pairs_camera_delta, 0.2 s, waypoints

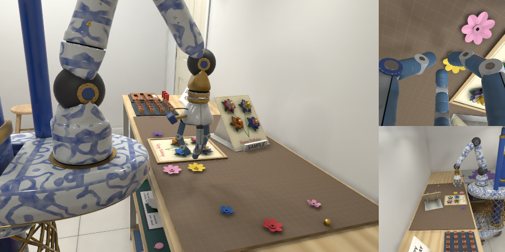R 13 74 749, -7 94 32, -21 -33 92, 19, tips 0 -17 146, 15 9 146, -15 9 147. Base. Camera 402, 7 -95 -32

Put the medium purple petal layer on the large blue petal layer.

position x=-27 y=-18 z=+60 rotation rx=+0.1 ry=+0.5 rz=+0.3 grip=+28 thumb thumb_x=+0 thumb_y=-14 thumb_z=+0 index index_x=+12 index_y=+7 index_z=+0 middle middle_x=-12 middle_y=+7 middle_z=+0 | base forward=+0 left=+0 turn_left=+0.0
